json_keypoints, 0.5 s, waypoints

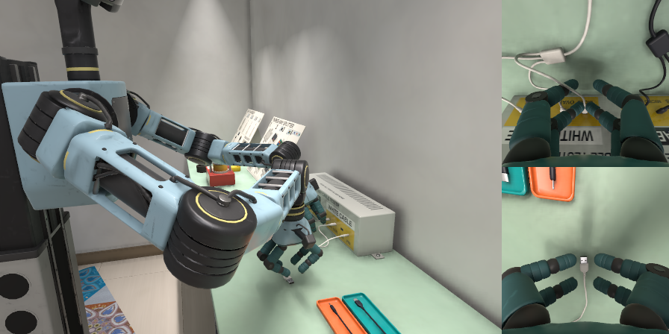R 443 -163 28, 0 0 -100, -99 -13 0, 20, tips 19 -18 109, 19 18 109, -19 18 109, -19 -18 109. L 599 56 36, 42 -2 -91, 4 100 -1, 19, tips 19 18 131, 19 -17 131, -19 -9 129, -19 8 128. Base. Camera 230 -763 430, 21 95 -25, 97 -22 -3
{"right": {"points": [442.6, -162.4, 147.9, 462.7, -160.2, 28.0, 423.5, -165.2, 27.8], "thumb": [18.6, -17.7, 108.6], "index": [18.6, 18.1, 109.0], "middle": [-18.6, 18.0, 109.1], "ring": [-18.6, -18.3, 108.9]}, "left": {"points": [549.1, 58.9, 144.6, 600.1, 76.0, 35.5, 598.5, 36.6, 35.7], "thumb": [18.6, 18.2, 131.2], "index": [18.6, -17.5, 131.1], "middle": [-18.6, -8.6, 128.7], "ring": [-18.6, 8.0, 128.2]}, "base": [0.0, 0.0, 0.000]}

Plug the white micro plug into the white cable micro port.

{"right": {"points": [443.8, -162.5, 147.3, 464.0, -160.2, 27.3, 424.3, -165.2, 27.2], "index": [18.6, 17.6, 108.7], "middle": [-18.6, 18.1, 109.0], "ring": [-18.6, -18.4, 108.8]}, "left": {"points": [559.6, 59.2, 144.1, 610.8, 76.5, 35.1, 609.3, 36.7, 35.3], "thumb": [18.6, 19.0, 131.2], "index": [18.6, -17.8, 131.2], "middle": [-18.6, 4.5, 122.2], "ring": [-18.6, -3.9, 122.4]}, "base": [0.2, 0.1, 0.000]}
